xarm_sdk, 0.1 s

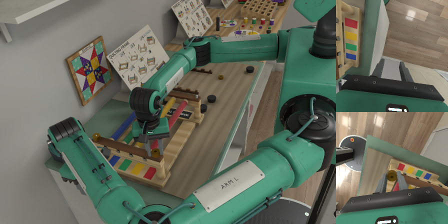R 502 218 1011, -1 0 -100, 90 44 -1, 29. L 643 400 1012, 0 -1 -100, -1 100 -1, 44. Base. Camera 159 780 1677, 35 -71 -61, -92 -37 -10
right.set_servo_cartesian([502.2, 217.6, 1011.0, -179.4, -0.3, 115.9])
right.set_gripper_position(223)
left.set_servo_cartesian([642.8, 400.3, 1011.9, -179.7, 0.1, -179.3])
left.set_gripper_position(336)
base.move(0.0, 0.0, 0.0)

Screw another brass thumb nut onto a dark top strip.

right.set_servo_cartesian([503.8, 213.7, 1009.0, -179.3, -0.3, 116.0])
right.set_gripper_position(1)
left.set_servo_cartesian([642.6, 401.2, 1011.5, -179.6, 0.1, -179.2])
